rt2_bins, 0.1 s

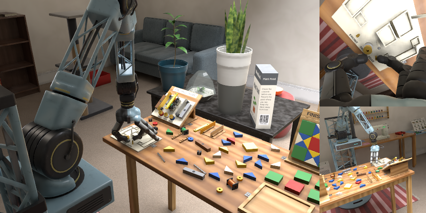R 543 264 28, 0 0 -100, 80 -61 0, 23, tips 0 -24 158, 30 123 159, 0 22 160, -30 124 157. Base. Camera -212 -713 754, 64 65 -41, 71 -71 -2

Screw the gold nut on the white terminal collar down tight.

0 130 131 128 128 128 128 215 128 128 128 128 128 128 128 128 128 128 128 128 128 128 128
